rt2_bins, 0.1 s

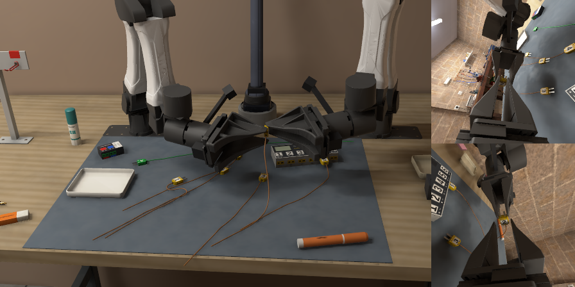R 308 30 114, 36 93 -6, 30 -5 95, 30. L 290 49 123, 33 -94 -10, -27 1 -96, 15. Camera 1244 88 585, -88 -14 -46, -13 99 -6

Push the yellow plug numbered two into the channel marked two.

0 128 128 129 129 129 128 153 128 128 128 128 128 128 239
